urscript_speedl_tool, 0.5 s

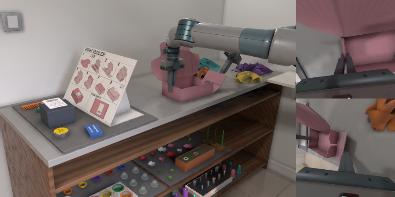R 442 462 1642, -53 81 -26, 64 58 50, 0. L 134 491 1450, 0 100 -1, 82 0 57, 8. Base. Camera 1381, 1 35 94, 100 -2 0

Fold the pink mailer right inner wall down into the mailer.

speedl(in_tool([0.018, -0.142, 0.049, -0.18, -0.11, 0.08]), a=5) # right
rq_move(225) # right
speedl(in_tool([0.000, -0.001, 0.000, 0.00, 0.00, 0.00]), a=5) # left
rq_move(255) # left
set_base([0.000, 0.000, 0.000])
